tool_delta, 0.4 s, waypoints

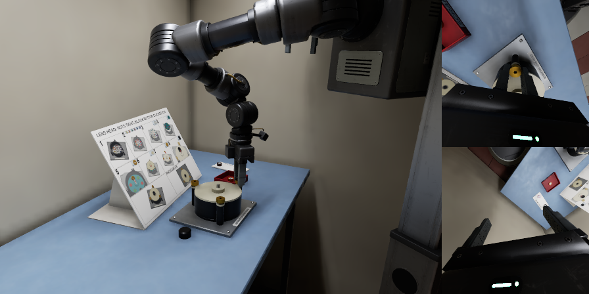R 290 -9 1198, 0 100 0, -88 0 -48, 110. L 67 385 917, 0 100 0, 29 0 -96, 24. Base. Camera 479, 1 29 96, 100 -2 0

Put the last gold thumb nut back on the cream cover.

R500500500 L500501501500500552510 B500500499
